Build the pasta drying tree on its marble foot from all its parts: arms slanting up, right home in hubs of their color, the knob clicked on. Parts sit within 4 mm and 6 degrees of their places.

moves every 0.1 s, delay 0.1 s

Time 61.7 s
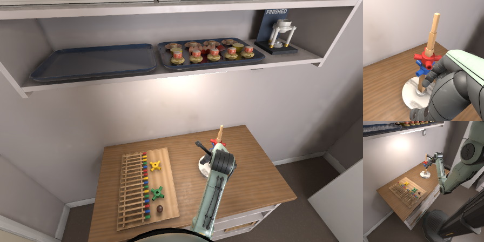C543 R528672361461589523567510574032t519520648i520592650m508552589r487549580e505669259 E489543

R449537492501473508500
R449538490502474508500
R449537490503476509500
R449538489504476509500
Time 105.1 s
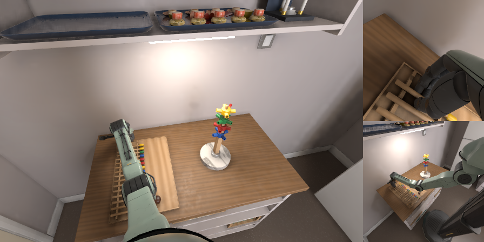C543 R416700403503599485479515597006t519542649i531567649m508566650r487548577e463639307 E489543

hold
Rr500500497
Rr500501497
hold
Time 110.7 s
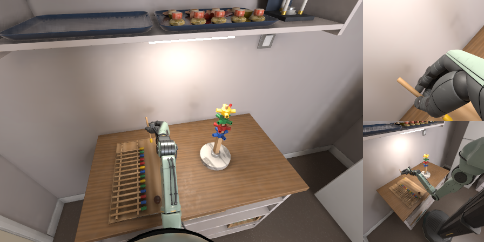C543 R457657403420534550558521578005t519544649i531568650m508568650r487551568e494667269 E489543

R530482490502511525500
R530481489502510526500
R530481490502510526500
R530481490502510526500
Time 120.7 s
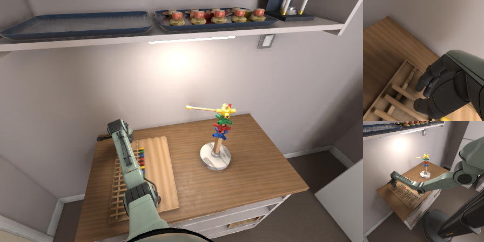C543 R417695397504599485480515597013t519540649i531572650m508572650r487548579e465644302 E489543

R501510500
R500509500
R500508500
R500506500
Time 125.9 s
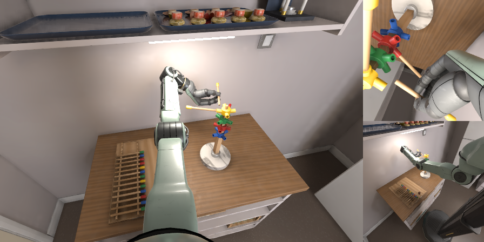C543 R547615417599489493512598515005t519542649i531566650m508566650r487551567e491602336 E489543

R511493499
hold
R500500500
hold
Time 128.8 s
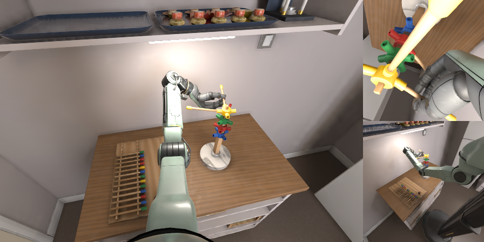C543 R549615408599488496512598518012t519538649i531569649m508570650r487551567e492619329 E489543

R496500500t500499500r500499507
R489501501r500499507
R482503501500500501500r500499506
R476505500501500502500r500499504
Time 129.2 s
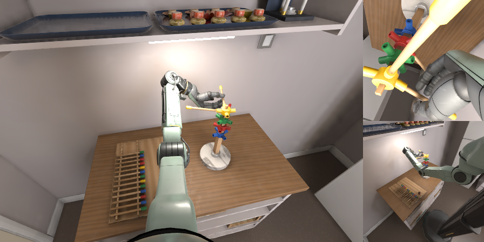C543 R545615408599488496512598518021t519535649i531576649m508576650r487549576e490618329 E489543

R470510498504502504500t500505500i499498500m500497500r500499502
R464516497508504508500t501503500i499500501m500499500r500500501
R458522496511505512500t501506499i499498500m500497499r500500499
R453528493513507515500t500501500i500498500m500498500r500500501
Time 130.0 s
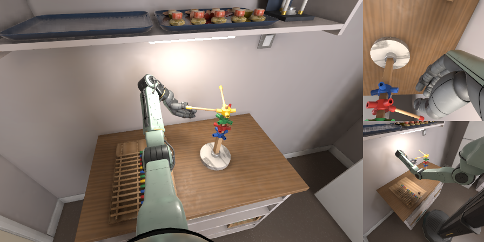C543 R509636404595525483486587546010t520543648i530572649m508572649r487548579e477622325 E489543

R450530494513510517500t500497501m500500501r500500501
R449530494513510518500
R449530493512510518500
R449529493511510518500
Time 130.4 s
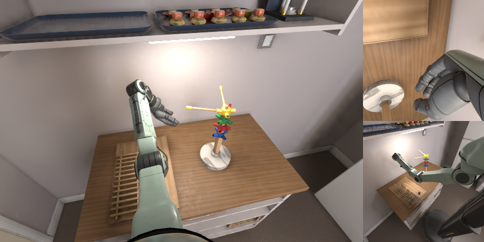C543 R485650401582552477473571565013t520540648i530572650m508572650r487549580e471627320 E489543

R450529493511510519500
R450528493511511519500
R450529492510512519500
R450529492509511519500
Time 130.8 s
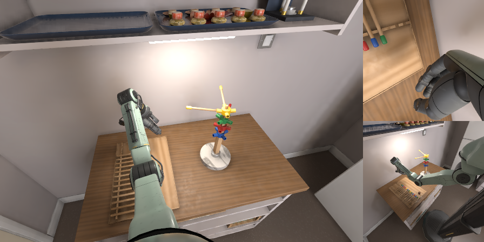C543 R461664398561576476469551580013t520540648i530572650m508572650r487549580e468634313 E489543

R450528492509511520500
R450528492509512520500
R452527492508511520500
R456525492507510519500
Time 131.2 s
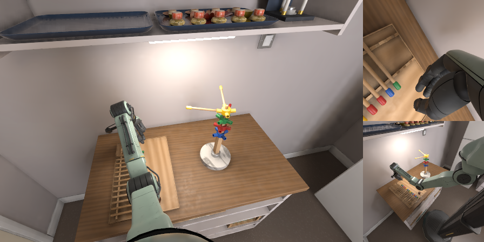C543 R437678394532592479472531591013t520540648i530572650m508572650r487549580e466641305 E489543

R462524492506509517500
R469523494505508514500
R479522496504505510500
R489522497502503506500
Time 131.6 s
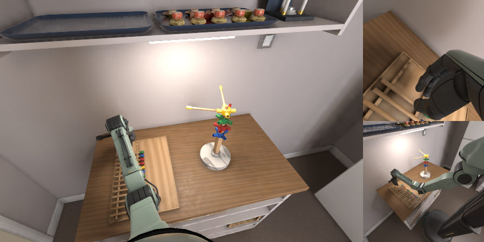C543 R422687391510598483478519596013t520540648i530572650m508572650r487549580e466646299 E489543

R496517499
R499509500
R500502500501500501500
hold
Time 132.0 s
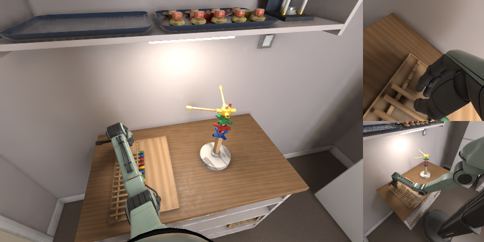C543 R418694391504599485480516597013t520540648i530572650m508572650r487549580e467649296 E489543

hold
R501504500
R501509499499500501500
R501510499
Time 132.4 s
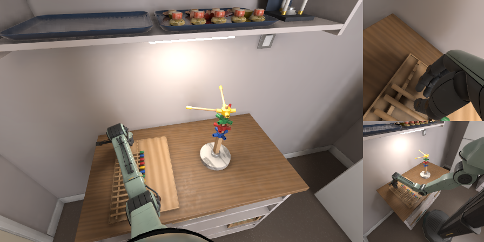C543 R418696390503599485479516597013t520540648i530572650m508572650r487549580e467649296 E489543

R500509500500500500500
R500508500
R500506500
hold
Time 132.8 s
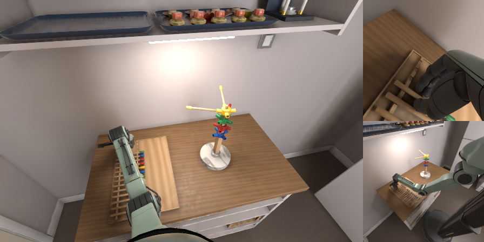C543 R419699390503599484479516597013t520540648i530572650m508572650r487549580e467649296 E489543

hold
Ri500499500m500498500
Ri500496500m500495500
R500502500m500495500
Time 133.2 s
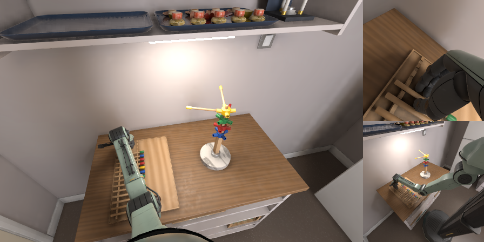C543 R418700390503599484479516597012t520540648i530571650m508571650r487549580e467649296 E489543

Rt500499500i500496500m500495500
Ri500496500m500495500
Ri500496500m500499499
Ri500495500m500500499
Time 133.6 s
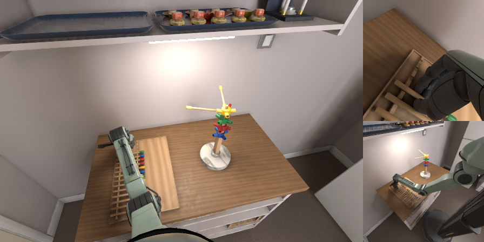C543 R418700391503599485479516597007t520539648i530566650m508565651r487549580e467649296 E489543

Rt500503500i500500499m500497499
Rt500508498i500499499m500495499r500500497
Rt501512497i499497498m499494498r500500496
Ri499495498m499494497
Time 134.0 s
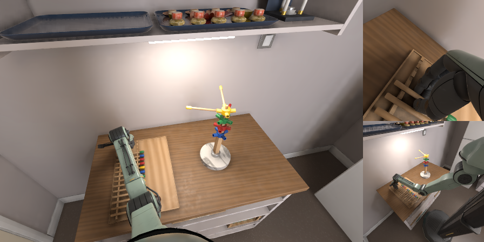C543 R418700391503599485479516597006t520540649i531565650m508565650r487549579e467649296 E489543

Rt501512497m499493497r500500497
Rr500500497
Rr500500497
Rr500500497
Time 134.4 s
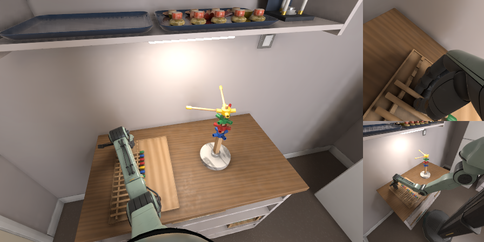C543 R418700390503599484479516597005t520540649i531565649m508564650r487549574e467649296 E489543

R500500500r500501497
R500498500
R500495500r500501497
R500491500
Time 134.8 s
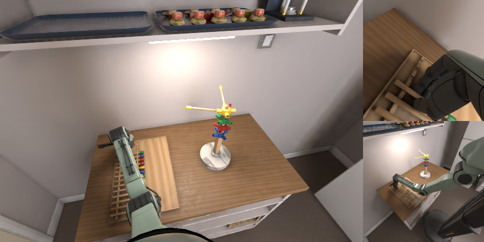C543 R419699390503599484479516597005t520540649i531565649m508565650r487550571e467649296 E489543

R500488500
R501486500500500499500r500502498
R503484500500499498500
R509482502501496494500
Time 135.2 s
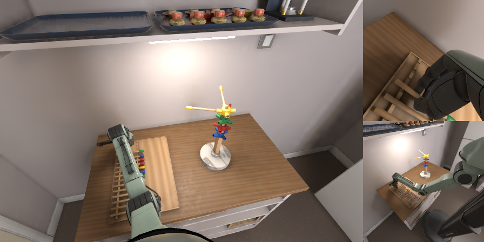C543 R419694390504599485479516597005t520540649i531565649m508564650r487551568e467649296 E489543

R517481503502493490500
R524480504502491486500
R530481504501489481500
R535481505501487478500
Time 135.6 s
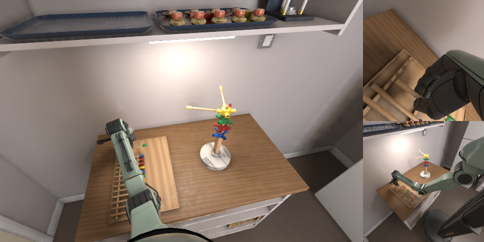C543 R428685392523597489471517594005t520540649i531565649m508564650r487552567e466647298 E489543

R538481505501486477500
R539479505500485476500
R539478506500485475500
R539478506500486475500
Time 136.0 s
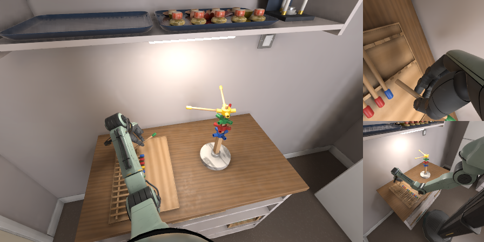C543 R447676394556583499459529587005t520540649i531565649m508564650r487552567e467647299 E489543

R540479506499486475500
R539479506498487475500
R539479506498487474500
R539479505497488474500
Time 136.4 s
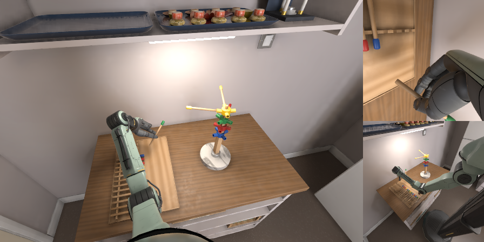C543 R466665398581557512456546577005t520540649i531565649m508564650r487552567e469648298 E489543

R539478505497489474500
R538478505496489474500
R538478505495489474500
R539478505495490474500
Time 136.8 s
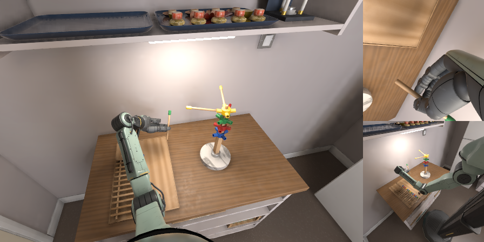C543 R481655400593527524464564568005t520540649i531565649m508564650r487552567e471650297 E489543

R538477505495491474500
R537477505495491474500
R538477505494491474500
R537477505494492474500
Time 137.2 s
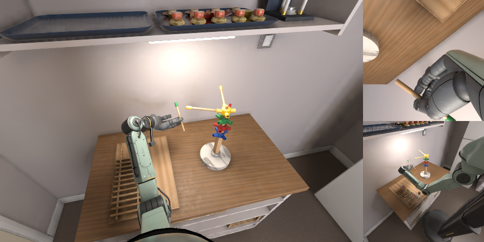C543 R501642404591488540486581556005t520540649i531565649m508564650r487552567e479655292 E489543

R535476504495493474500
R532478503495494476500
R530481503495495479500
R529486502496497483500
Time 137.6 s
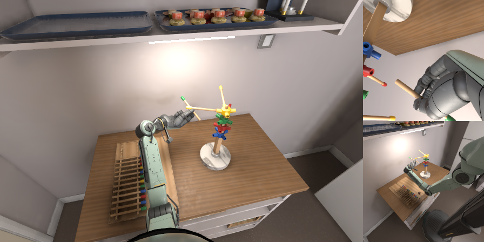C543 R516630406576460551512586549005t520540649i531565649m508564650r487552567e485658288 E489543

R528490501497498488500
R525495500498498493500
R520499500
R511501500
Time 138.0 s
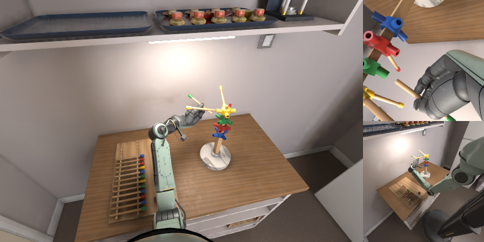C543 R526626407568451555524586546005t520540649i531565649m508564650r487552567e489660286 E489543

Rt500512496i499496499m500493496
hold
hold
R503502499498502498500
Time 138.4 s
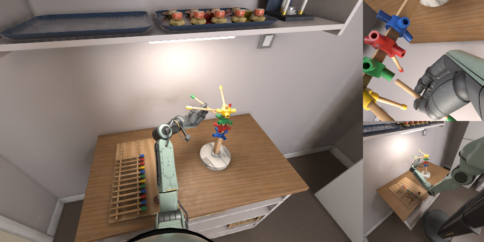C543 R529626407568451555524586546005t520540648i531565650m508564650r487552567e490660286 E489543

R505504498496503497500
R505503498497502498500
R504502497
R504501496
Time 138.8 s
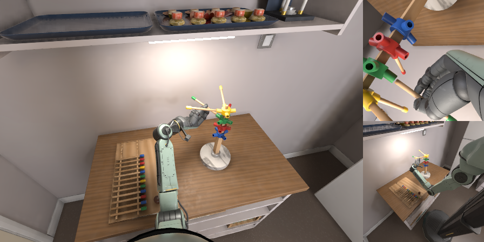C543 R531628406568451555528586542005t520540648i530565650m508564649r487552567e491660286 E489543

R504501495
R503500497
hold
hold
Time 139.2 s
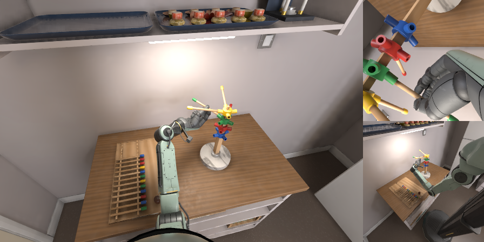C543 R532628405568451555528586542005t520540648i530565650m508564649r487552567e491661285 E489543

hold
R499499501
R497499503
R495499506
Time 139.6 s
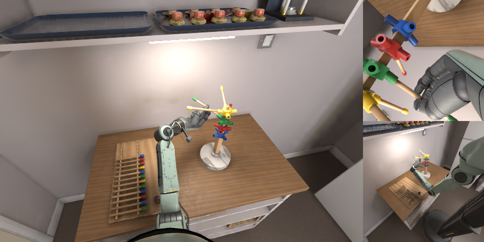C543 R531628405568451555528586542005t520540648i530565650m508564649r487552567e491660286 E489543

R494499507
R496499504
hold
hold
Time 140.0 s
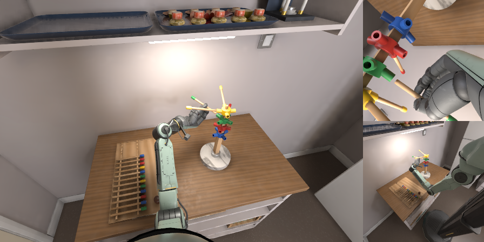C543 R530627407568451555528586542005t520540648i530565650m508564649r487552567e490659287 E489543

hold
hold
hold
hold
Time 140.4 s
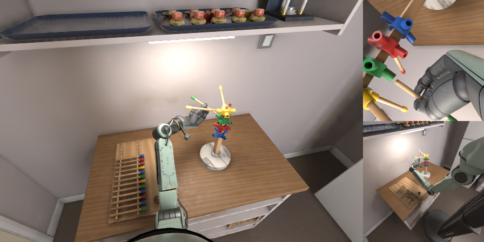C543 R530627407568451555528586542005t520540648i530565650m508564649r487552567e490659287 E489543

hold
hold
hold
hold
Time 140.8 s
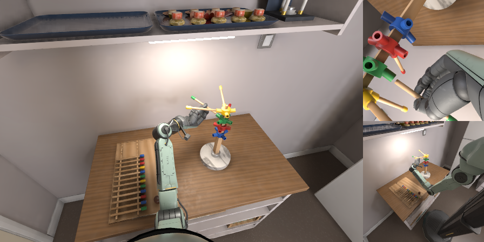C543 R530627407568451555528586542005t520540648i530565650m508564649r487552567e490659287 E489543

hold
hold
hold
hold
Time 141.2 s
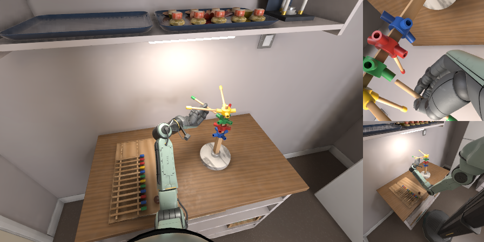C543 R530627407568451555528586542005t520540648i530565650m508564649r487552567e490659287 E489543

R502500501500504501500
R504500501501507502500
R504501500501505501500
R504501498
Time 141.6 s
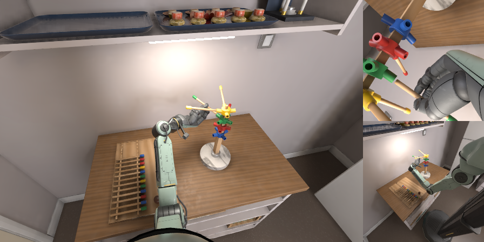C543 R531628407572452550530586541005t520540648i530565650m508564649r487552567e489658290 E489543

R504501496
R504501495
R503501497
hold
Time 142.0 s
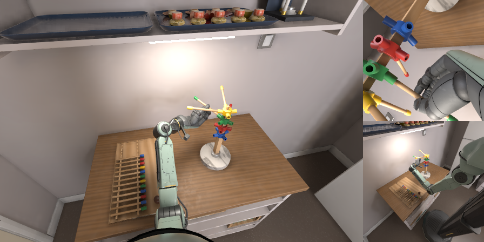C543 R533628406572452550530586541005t520540648i530565650m508564649r487552567e490658289 E489543

hold
hold
R499499501
R496499503
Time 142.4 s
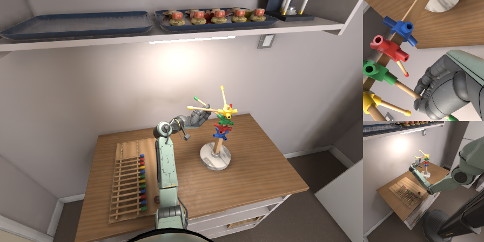C543 R532628406572452550530586540005t520540648i530565650m508564649r487552567e490658289 E489543

R494498506
R494498507
R496498504
hold
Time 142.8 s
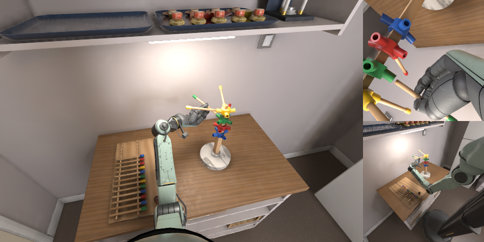C543 R530627408572452550530586541005t520540648i530565650m508564649r487552567e489657291 E489543

hold
hold
hold
hold
